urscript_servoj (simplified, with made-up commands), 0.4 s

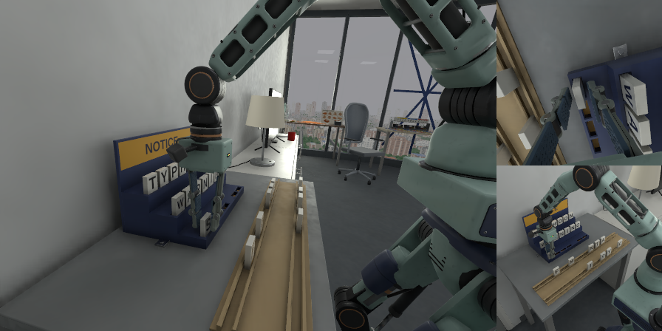R joints -19 47 -8 90 9 44 -82, 562 125 53, -1 0 -100, 100 -2 -1, 30. Torso joints 373. Base. Camera 392 544 312, 18 -94 -28, -98 -21 6
servoj([-0.3256, 0.8183, -0.1392, 1.5791, 0.1561, 0.7609, -1.4340])
rq_move(200)
set_torso([0.373])
set_base([0.000, 0.000, 0.0000])

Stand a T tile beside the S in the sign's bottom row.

servoj([-0.3279, 0.7390, -0.1700, 1.6129, 0.1666, 0.8092, -1.4645])
set_base([0.000, 0.000, -0.0001])
